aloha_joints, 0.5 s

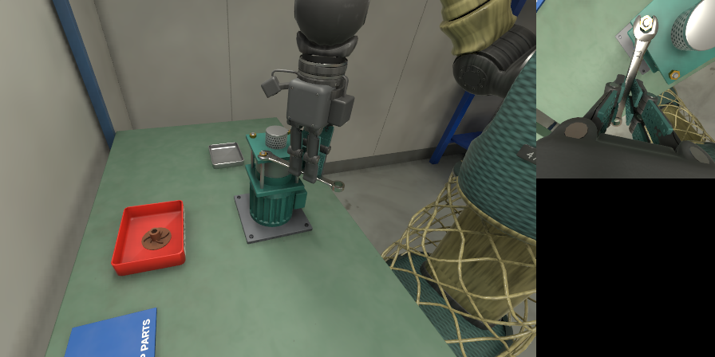R joints 146 26 32 116 -47 -55 -68, 642 -144 983, -1 1 -100, -89 -45 1, 13. Torso joints 550. Camera 869 151 1234, -37 -70 -61, -90 43 5
[2.549, 0.460, 0.553, 2.030, -0.828, -0.951, -1.185, 0.11, 0.550]

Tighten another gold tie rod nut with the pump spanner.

[2.542, 0.391, 0.520, 1.962, -0.756, -0.929, -0.945, 0.00, 0.548]
